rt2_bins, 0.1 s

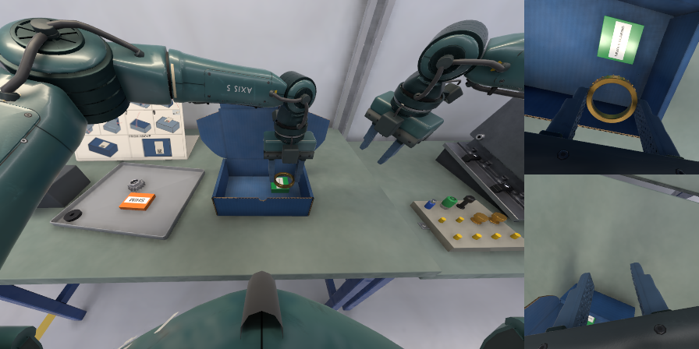R 465 -271 172, 25 -1 -97, -84 -50 -21, 43. L 454 -59 100, 0 0 -100, 0 -100 0, 55. Base. Head 0 41. Camera 113 0 407, 75 0 -66, 0 -100 0

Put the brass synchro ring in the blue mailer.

0 128 128 128 128 128 128 155 128 127 117 128 128 128 140 128 128 128 128 128
